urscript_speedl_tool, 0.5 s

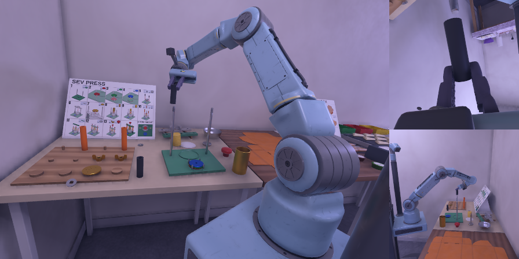R -81 54 680, -18 55 -82, 98 0 -21, 20. Base. Camera 351, 3 30 95, 99 -10 0

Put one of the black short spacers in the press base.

speedl(in_tool([0.066, 0.005, 0.042, 0.00, 0.01, 0.00]), a=5)
rq_move(217)
set_base([0.000, 0.000, 0.000])
